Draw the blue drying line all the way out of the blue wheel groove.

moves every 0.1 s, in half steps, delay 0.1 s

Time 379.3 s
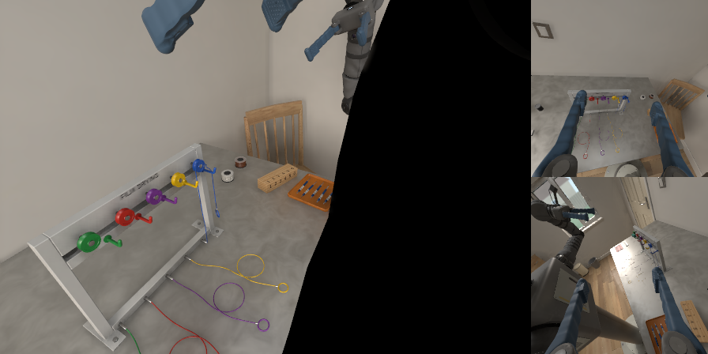C535 R539523419452539422428533561124e584579487 L489505322439552561568495573124e503529228

hold
Re520494507
Re554486519
Re583474529
Re598466529
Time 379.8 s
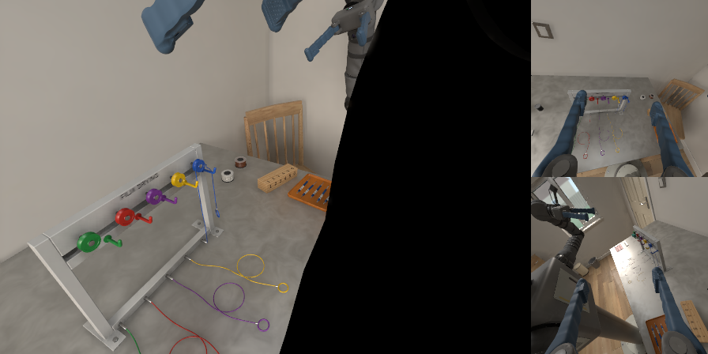C535 R539523419452539422428533561124e587578488 L489505322439552561568495573124e503529228

Re599460527
Re597456523
Re593452518
Re586450514
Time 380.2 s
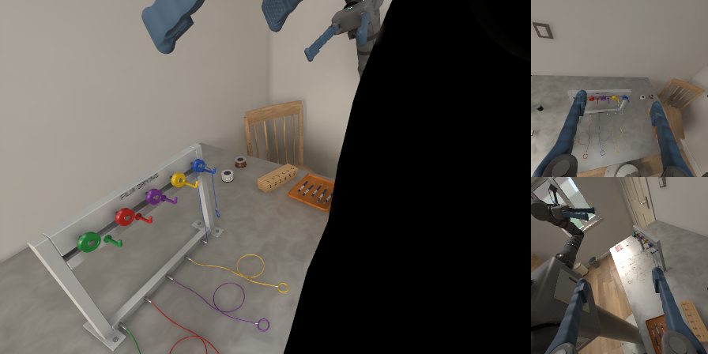C535 R539523419452539422428533561124e604571493 L489505322439551561568495573124e503529228

Re581450509
Re572450507
Re565452502
Re548462501
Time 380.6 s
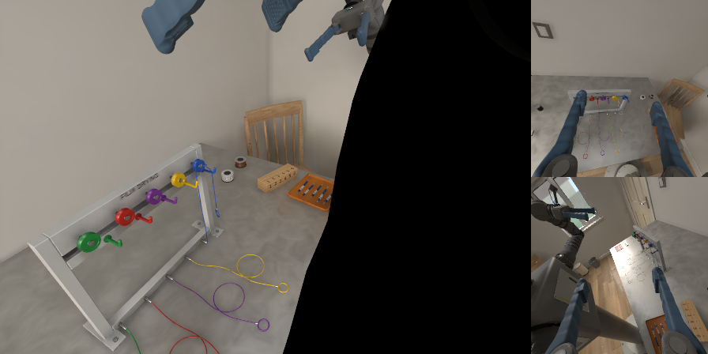C535 R539523419452539422428533561124e618562495 L489505322439551561568495573124e503529228

hold
hold
hold
R498500499
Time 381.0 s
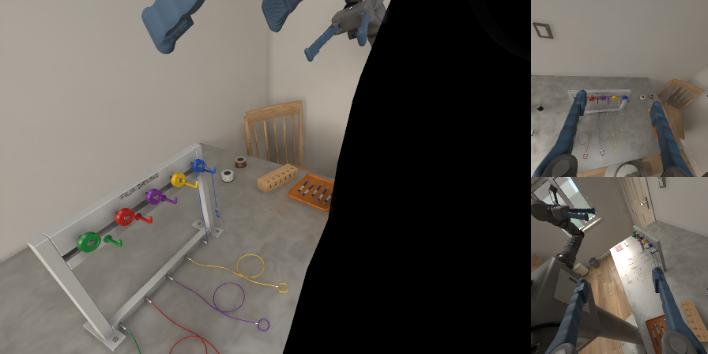C535 R539523419452539422428533561124e624557495 L489505322439552561568495573124e503529228

R491500496498498499500
R480500493495496497500
R459504483490490494500
R440512474484488494500
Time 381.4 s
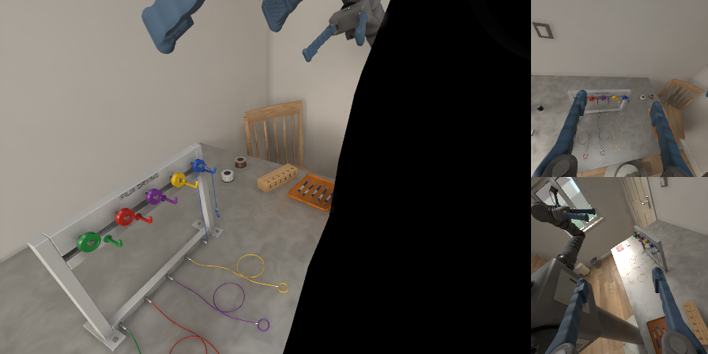C535 R537523418453538420427535559124e624555495 L489505322439552560568495573124e503529228

R428528466474488494500
R423544464466494496500e500440506
R432558466459502500500e499488502
R440566467457508500500e495540497
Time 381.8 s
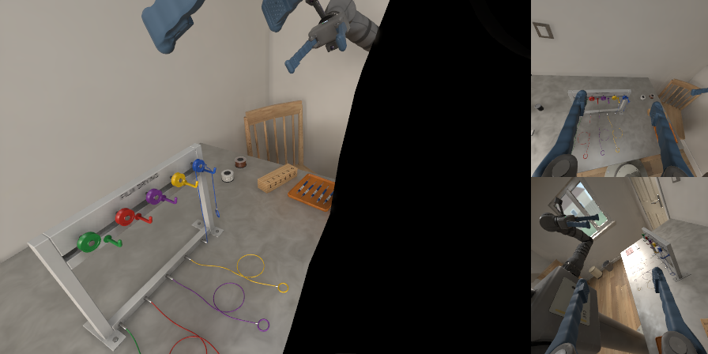C535 R526528412461527412425545548124e624543497 L489505322439552560568495573124e503529228

R448572466457514502500e489594490
R450578463457516502492e483620482
R446584456459520502500e481634472
R442588449461522499479
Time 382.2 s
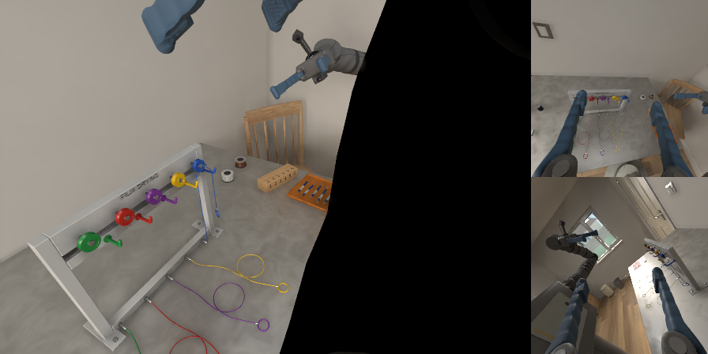C535 R516541406454504411427556540124e622553496 L489505322439552560568495573124e503529228

R440590441464524497500
R438592435469526493475
R441592430475528490500
R445592427481528488485
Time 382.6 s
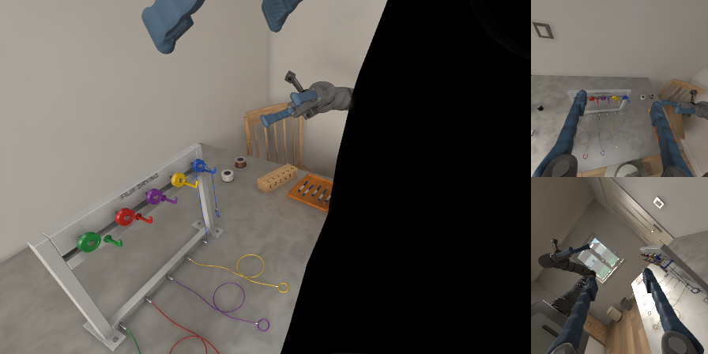C535 R506556397442487420434565537090e617577489 L489505322439552560568495573124e503529228

R449594426486528485500
R453598425492526484482
R455600429500526482500
R460604432507526480484e394488506
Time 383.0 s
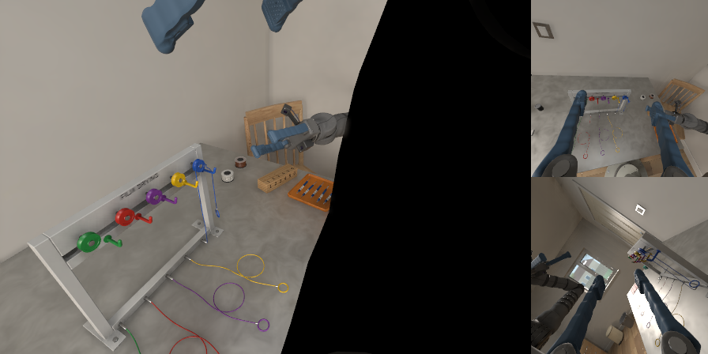C535 R497573384429486431446573541057e608588483 L489505322439552560568495573124e503529228

R465602443519526477500e386478506
R469596450527524475497e387482495
R473584459533522475500
R479572466535520477500
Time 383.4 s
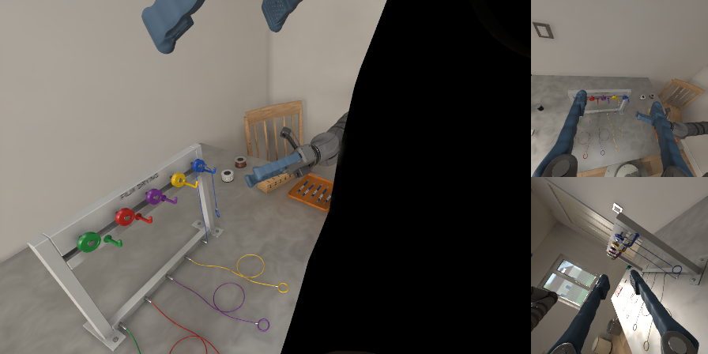C535 R490589374418501442462575554040e591587482 L489505322439552560568495573124e503529228

R483560473538518478500
R484552479538518480500
R488544484538518480500
R491538490539518482500
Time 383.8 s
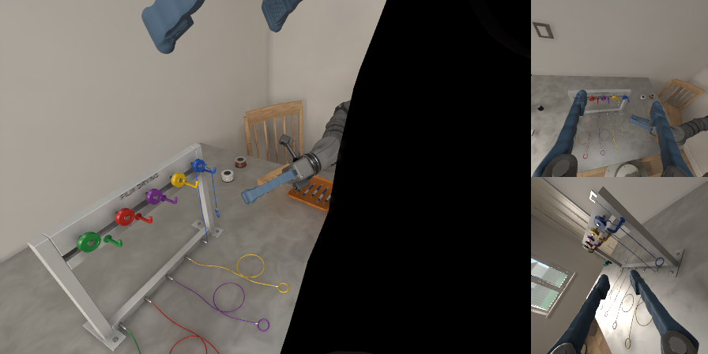C535 R487600370414522454478564573040e575587478 L489505322439552560568495573124e503529228

R495530497539518484500
R497526503540518486500
R498520509540518488500
R501516512540518488500
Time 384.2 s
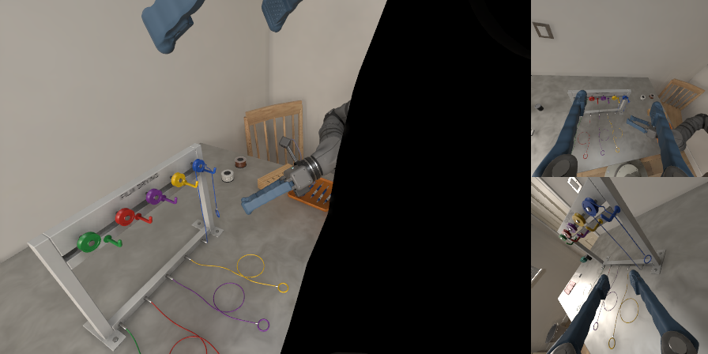C535 R486605369413539470491547588040e565591470 L489505322439552560568495573124e503529228

R504512516541518490500
R507508519539520492500
R510502522540520494500e476540430
R511500526540518494500
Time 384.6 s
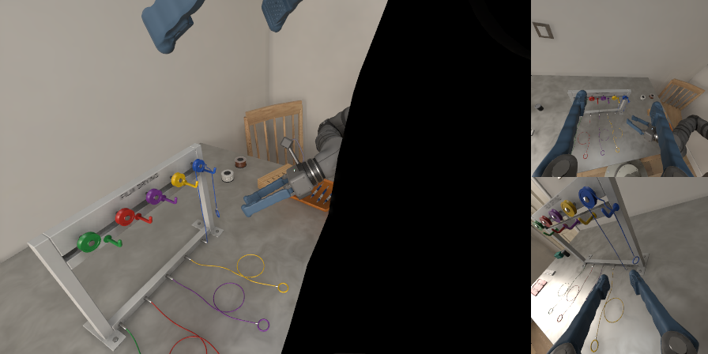C535 R487607372413548489502525597040e558596460 L489505322439552560568495573124e503529228

R510498524535516493500
R510498522532514494500
R508498516522512497500
R505498511516508498500
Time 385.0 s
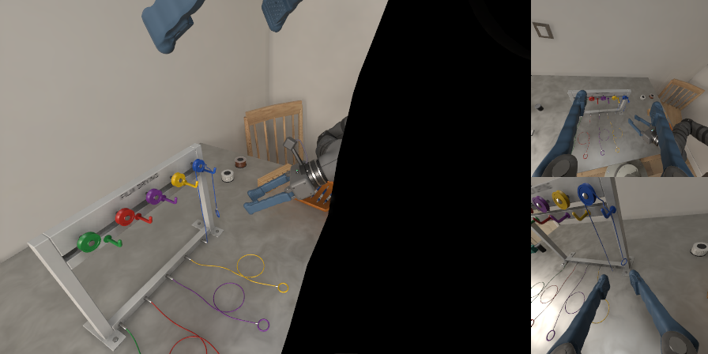C535 R489607376415552507511505599040e556602449 L489505322439552560568495573124e503529228

hold
R501500504
hold
hold
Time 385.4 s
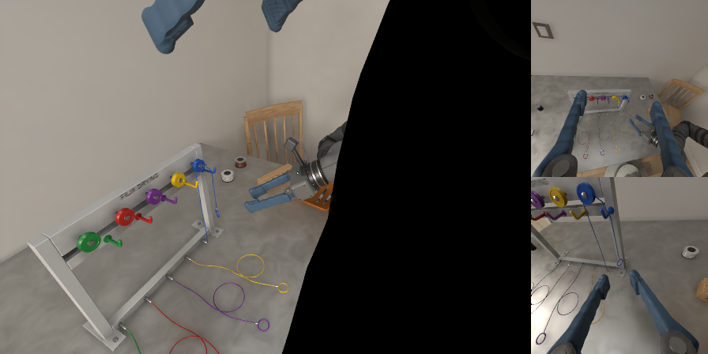C535 R489606377415552512514500599040e557605445 L489505322439552561568495573124e503529228

hold
R492506500
R482512502
R462522505500502500500
R446532507
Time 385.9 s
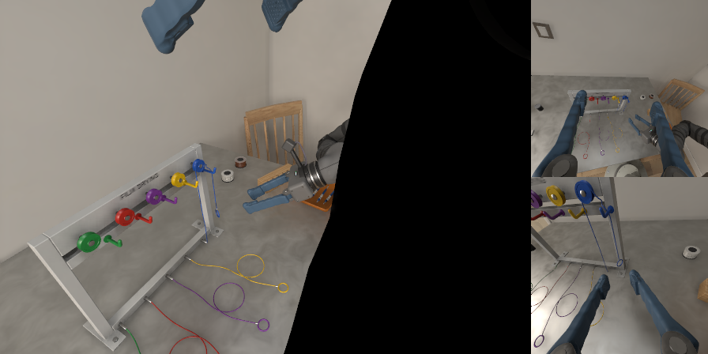C535 R488608377415552512514500599040e557604445 L489505322439552561568495573124e503529228

R430542509
R420550512
R419550512
R423546513
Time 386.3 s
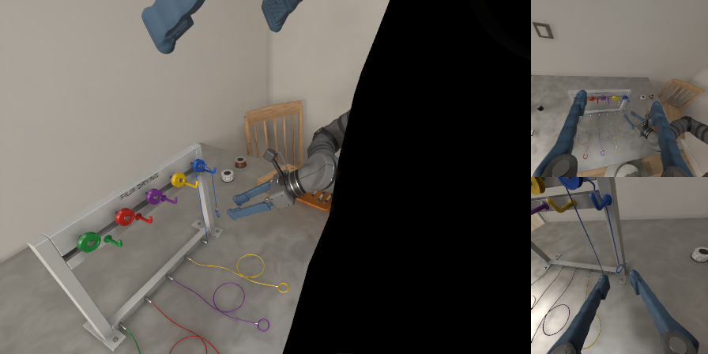C535 R476615378415552513515500599040e552599449 L489505322439552560568495573124e503529228

R436538510
R452528508e479476507
R472518503e486484503
R484510502500500500460e490490502
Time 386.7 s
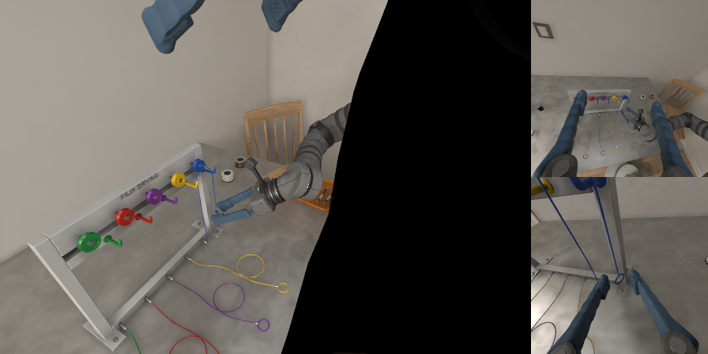C535 R465621380415552513515500599040e548594450 L489505322439552560568495573124e503529228

R492504500
hold
R498502499
hold
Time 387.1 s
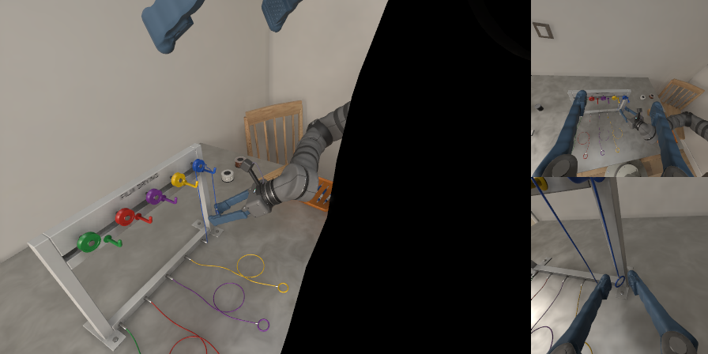C535 R463622380415552513515500599022e546593450 L489505322439552561568495573124e503529228

hold
hold
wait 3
R506492499
R514482499
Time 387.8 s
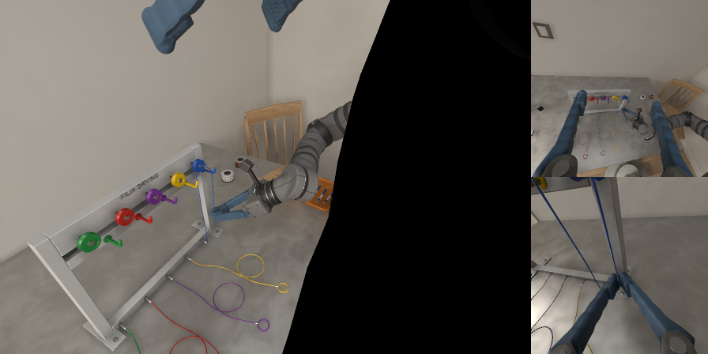C535 R463622380415552513515500599002e546593450 L489505322439552561568495573124e503529228

R530462495499498502500
R541446492
R552428487498496500500
R555414488500494500500
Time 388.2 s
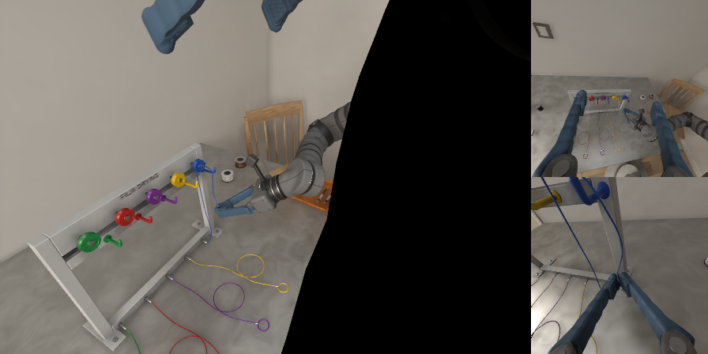C535 R467617379415551512514500599002e548594451 L489505322439552561568495573124e503529228

R551400491502490500500
R545394497502488500500
R535386500501486498500e483486498
R528380503501482496500
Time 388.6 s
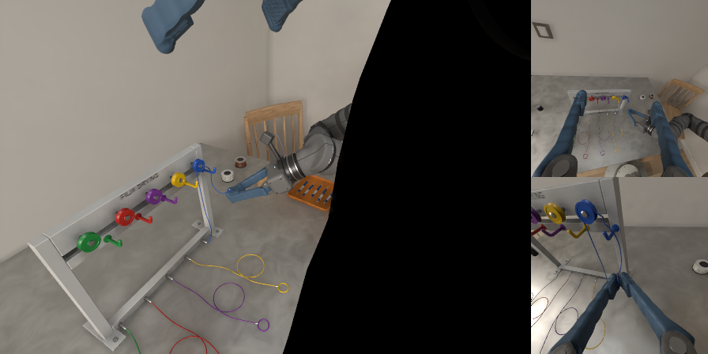C535 R477601378415551507509500600002e548595450 L489505322439552561568495573124e503529228

R517372504500478494500
R509368504500474494500
R498368500500468494500
R489370497500464494500
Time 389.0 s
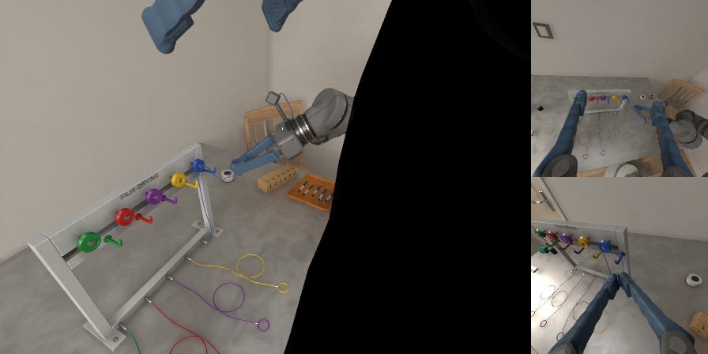C535 R480580378416554497496500600002e543589451 L489505322439552561568495573124e503529228

R479374491501464496500e455406528
R471378483501466496500e458414513
R464388472499468496500e457426492
R461398460500472498500e455432476
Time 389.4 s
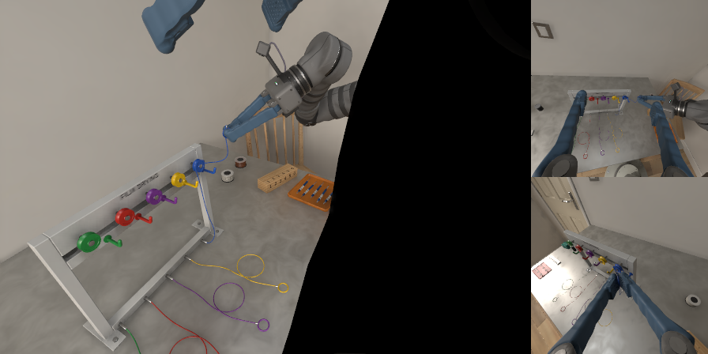C535 R477558377420557481476500597002e535573455 L489505322439552560568495573124e503529228

R469418444500476498500e453440462
R486440427501480498500e453446452
R511470419503486495500e459452451
R534498419502490493500
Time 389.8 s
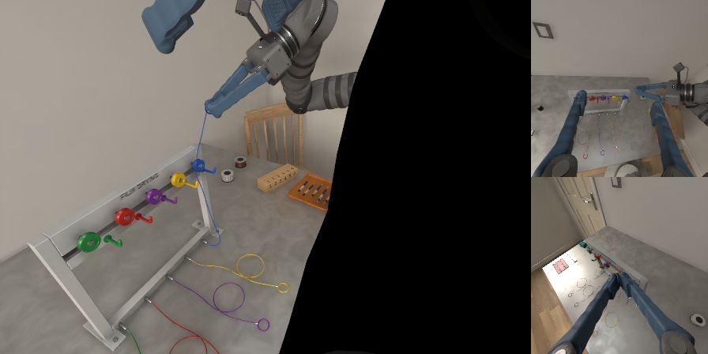C535 R472543369425559469462500592002e526561450 L489505322439552560568495573124e503529228

R550520436502492493500
R557534455502494493500
R548532476502494493500
R534526489
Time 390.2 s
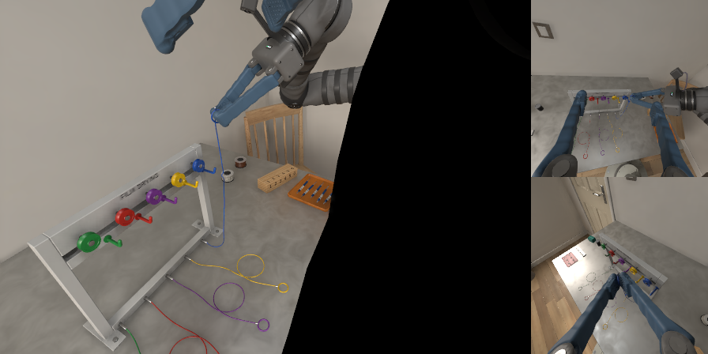C535 R479544357429562466457500590002e522555445 L489505322439552560568495573124e503529228

R517514496
hold
hold
hold
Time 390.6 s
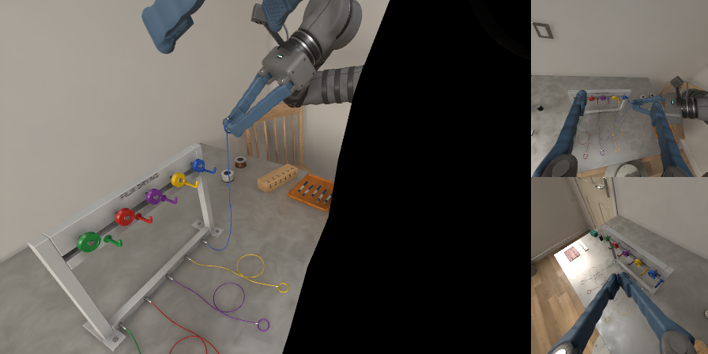C535 R483548355431564466456500590002e522555445 L489505322439552561568495573124e503529228

hold
hold
hold
R507510502500502498500e501508498
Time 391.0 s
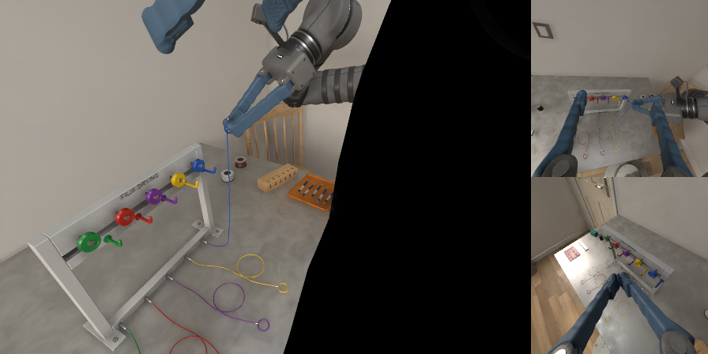C535 R483548355431564466455500590002e522555445 L489505322439552561568495573124e503529228

R511524503499506496500
R522552507498510490500
R532576511496516484500
R539600517495520481500e517530520
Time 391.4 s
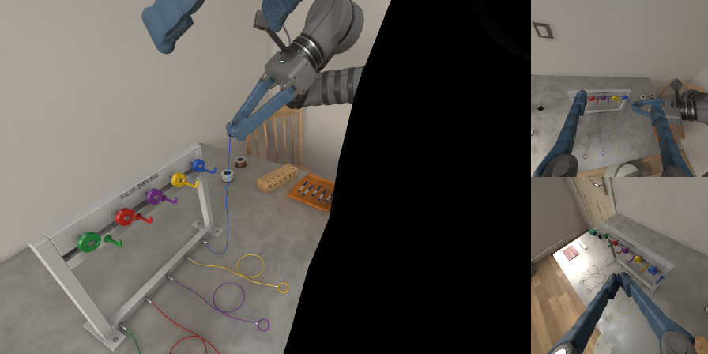C535 R485551356432565467458502591002e523556446 L489505322439552561568495573124e503529228

R544614520494524477500e522538521
R543622524493526473500e526548520
R543626531495528470500e531550523
R539626533495528470500e537556524
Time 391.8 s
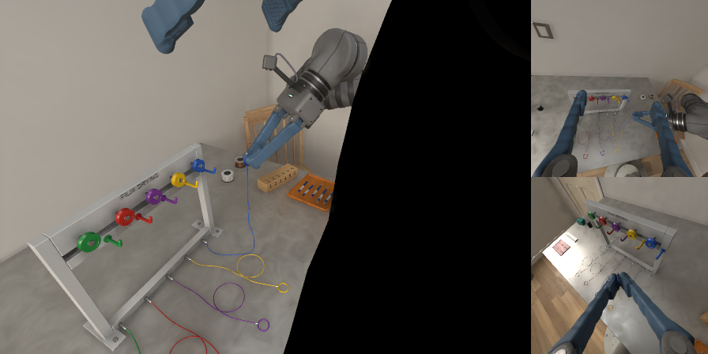C535 R492570359436572473471510595002e526563449 L489505322439551561568495573124e503529228

R536626536495530470500e543560524
R533626535493530471500e549566523
R533626533493530471500e555570521
R534626529493528473500e560574516
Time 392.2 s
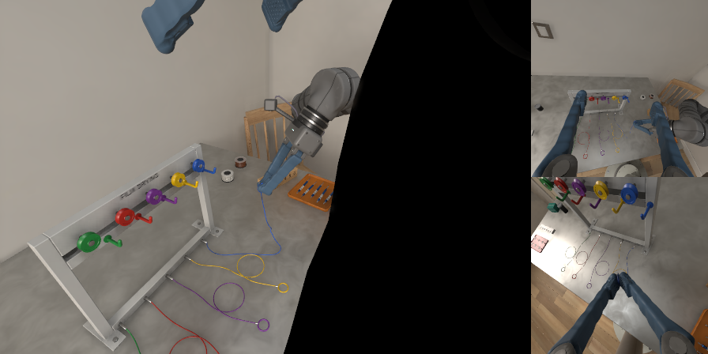C535 R498591365445581480490517598002e534573453 L489505322439551561568495573124e503529228

R535624524493526473500e563574511
R530624519494524477500
R524622515495522479500
R517614512496516484500
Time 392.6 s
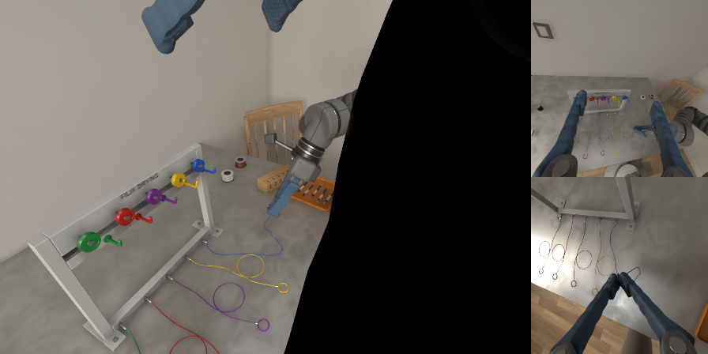C535 R504613369457589484509521597002e544586456 L489505322439551561568495573124e503529228

R513602509498510490500
R505580505499506496500e551546500
R503560503500504498500
R500538502
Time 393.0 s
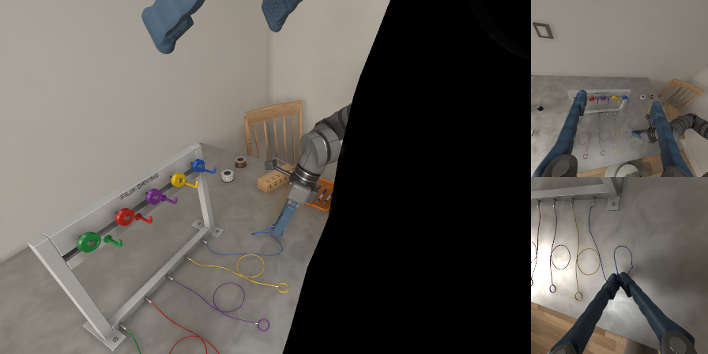C535 R506631371462592486518522596002e554596456 L489505322439552561568495573124e503529228

R500522502
hold
hold
hold
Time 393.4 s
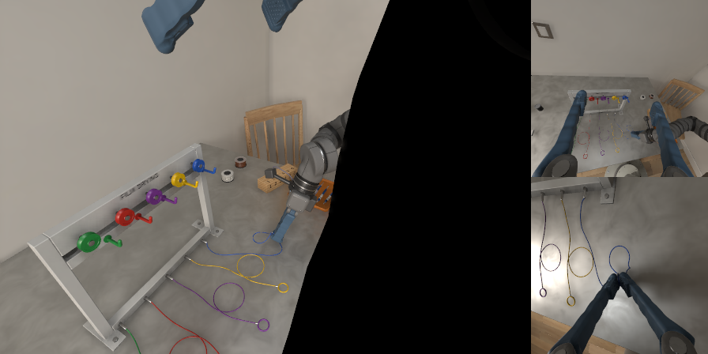C535 R506636371463592487520522596002e557598456 L489505322439552561568495573124e503529228

R500500500500500500516
R500496500500500500520
R502490500
R504478501500500500532
R507462502
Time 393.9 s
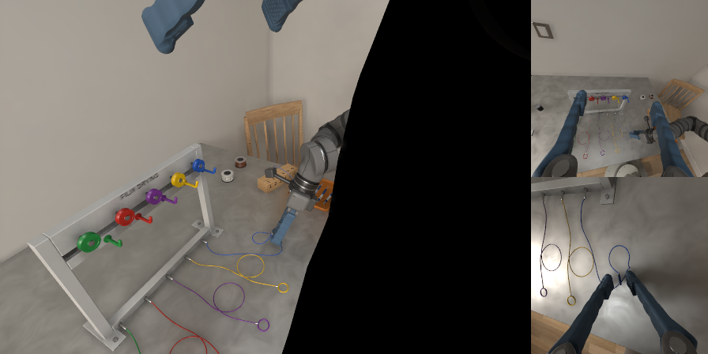C535 R507635371463592486520522596035e557598456 L489505322439552561568495573124e503529228

R509444504500500500514
R509430504
R509422502500500500515
R504418501e447446503
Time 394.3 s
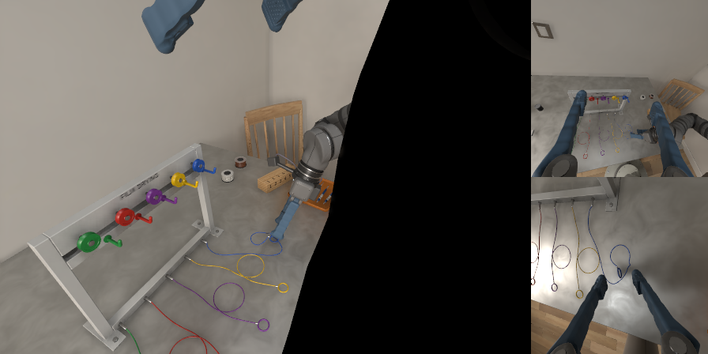C535 R508626372462592486519522596055e553594457 L489505322439552561568495573124e503529228

R502418501500500498506e445440503
R502432501
R502450501
R500474500
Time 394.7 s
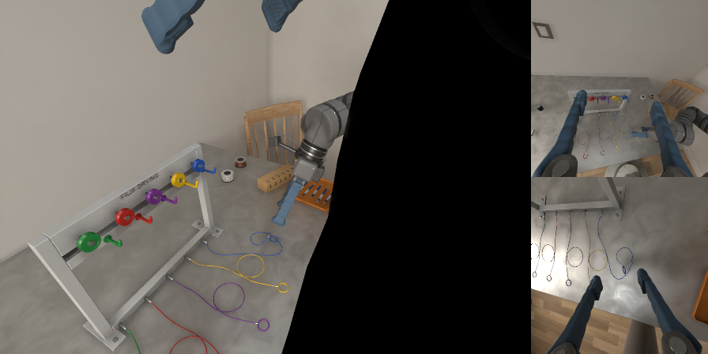C535 R509613372462592486520523595071e545585458 L489505322439552560568495573124e503529228

hold
hold
hold
hold
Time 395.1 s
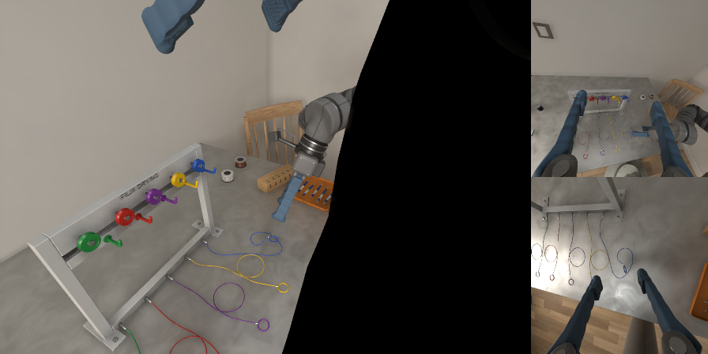C535 R509610372463592486520522595071e542581458 L489505322439552561568495573124e503529228

hold
hold
hold
hold
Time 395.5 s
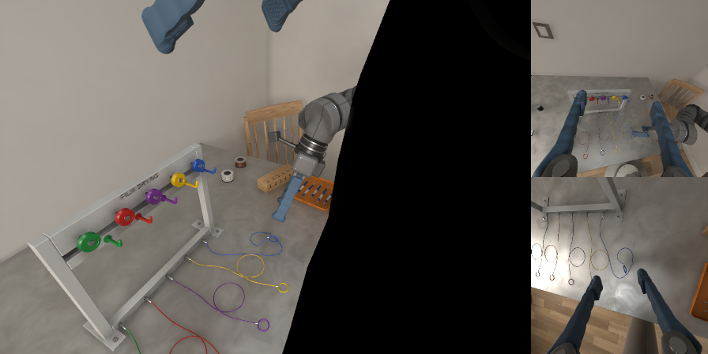C535 R509610372463592486520522595071e542581458 L489505322439552561568495573124e503529228

hold
hold
hold
hold
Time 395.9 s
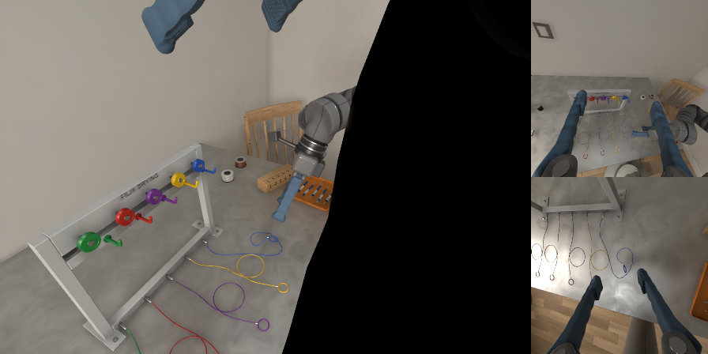C535 R509610372463592486520522595071e542581458 L489505322439552561568495573124e503529228

hold
hold
hold
hold
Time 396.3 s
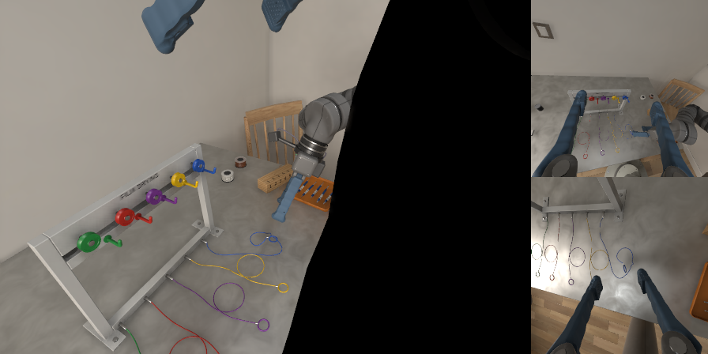C535 R509610372463592486520522595071e542581458 L489505322439552561568495573124e503529228

hold
hold
hold
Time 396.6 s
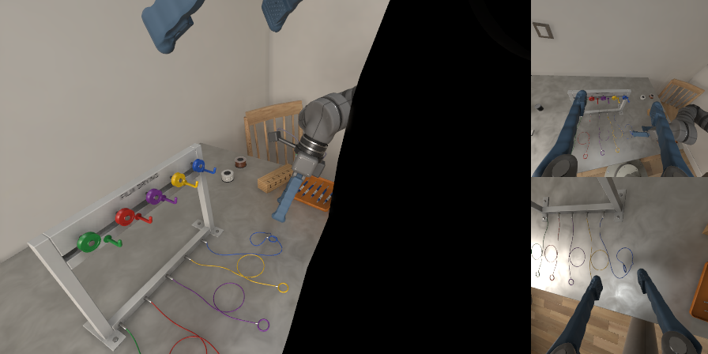C535 R509610372463592486520522595071e542581458 L489505322439552561568495573124e503529228

hold
hold
hold
hold
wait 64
done
